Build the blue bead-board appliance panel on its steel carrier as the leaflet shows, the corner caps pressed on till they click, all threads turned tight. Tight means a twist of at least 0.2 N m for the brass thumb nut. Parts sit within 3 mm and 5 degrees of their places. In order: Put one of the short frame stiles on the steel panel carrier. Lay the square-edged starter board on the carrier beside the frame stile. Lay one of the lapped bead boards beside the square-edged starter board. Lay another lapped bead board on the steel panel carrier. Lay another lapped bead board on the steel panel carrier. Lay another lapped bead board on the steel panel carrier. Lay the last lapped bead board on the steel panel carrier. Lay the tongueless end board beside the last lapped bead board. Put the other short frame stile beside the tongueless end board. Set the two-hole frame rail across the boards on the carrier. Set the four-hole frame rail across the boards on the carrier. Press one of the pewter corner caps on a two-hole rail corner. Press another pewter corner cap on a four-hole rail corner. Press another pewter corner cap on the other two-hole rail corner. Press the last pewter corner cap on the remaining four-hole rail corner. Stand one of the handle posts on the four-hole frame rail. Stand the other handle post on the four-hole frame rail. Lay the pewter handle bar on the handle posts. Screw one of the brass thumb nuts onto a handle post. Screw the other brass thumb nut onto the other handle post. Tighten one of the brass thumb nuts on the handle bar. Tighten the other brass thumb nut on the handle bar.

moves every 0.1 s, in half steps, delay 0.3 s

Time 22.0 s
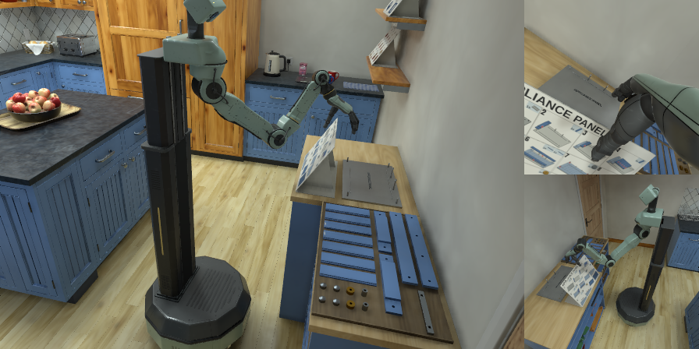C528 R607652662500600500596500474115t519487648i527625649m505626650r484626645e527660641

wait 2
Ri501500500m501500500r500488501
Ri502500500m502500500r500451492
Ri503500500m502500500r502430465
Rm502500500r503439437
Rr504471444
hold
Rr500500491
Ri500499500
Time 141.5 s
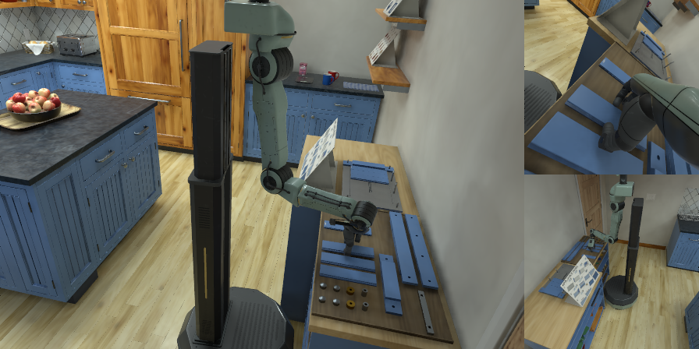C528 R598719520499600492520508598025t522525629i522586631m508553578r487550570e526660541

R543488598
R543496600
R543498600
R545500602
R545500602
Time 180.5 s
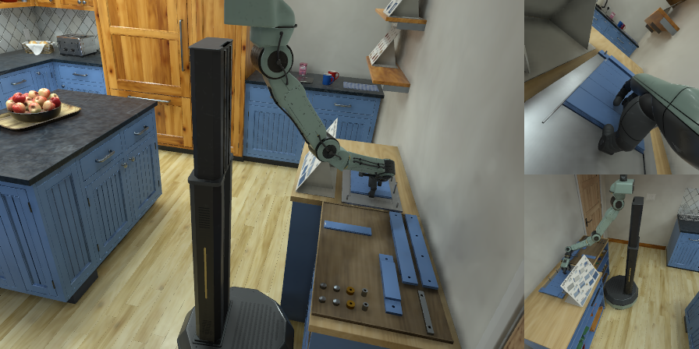C528 R650721629503599515521484596030t521522629i522589631m508554576r487552567e570637566

Rm500499508r500499506
R498496498t500499500m500500506r500498505
R494478491r500498505
R489460480
R472462454498498500500
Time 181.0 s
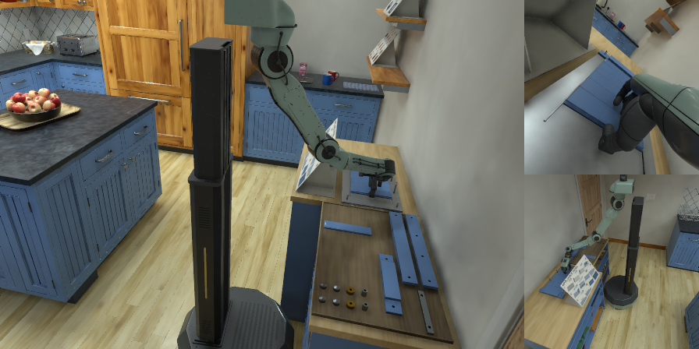C528 R650720628503599515521484596029t522523629i522590631m508552587r487550575e569638565

R456476428496498503500r500500501
R449488415495500507500
R449496411493500509500
R449500411491498510500
R449502411489498510500
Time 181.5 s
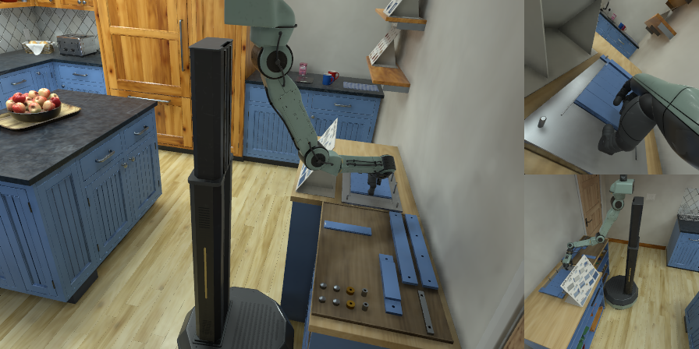C528 R644712618503599514520486597030t522522629i522590631m508552589r487548579e559645559

R449502411490500512500
R449502411488500512500
R449502411488498512500
R448502409490498512500
R448502409489498510500
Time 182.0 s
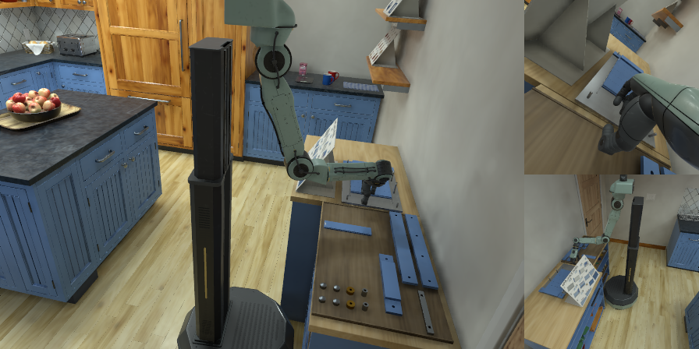C528 R629712594496600507521494598030t522522629i522590631m508552589r487548580e545651551

R449502411489500510500
R451500415493500507500
R454500420
R461502436497498505500
R470502452
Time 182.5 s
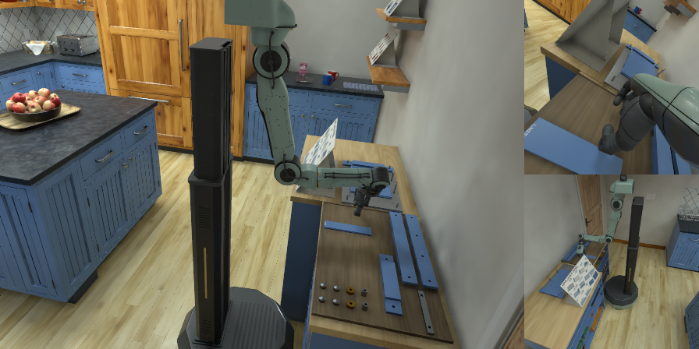C528 R615712569487599498521504598030t522522629i522590631m508552589r487548580e535653546

R486502474
R497502492
hold
R500500500
R500504500
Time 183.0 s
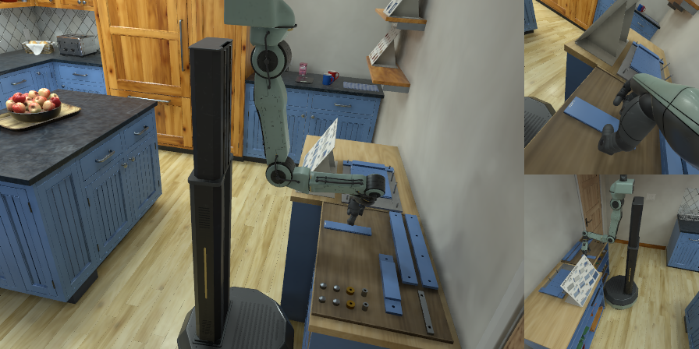C528 R606712553485599497520506598030t522522629i522590631m508552589r487548580e529654545

R500518500
R500534500
R500540500498502500500
R500538498
R498532498
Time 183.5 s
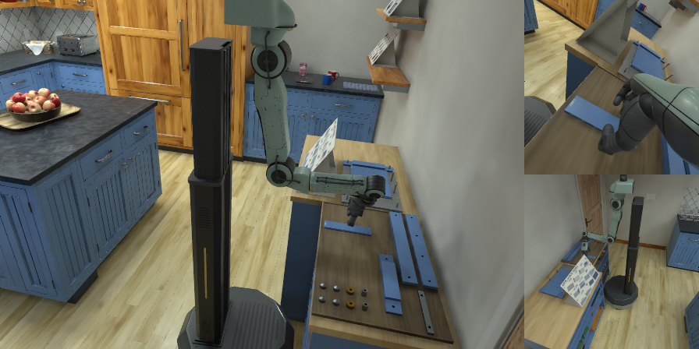C528 R606714553485599496520507598030t522522629i522590631m508552589r487548580e530654545

R498524500
R500512500
hold
hold
hold
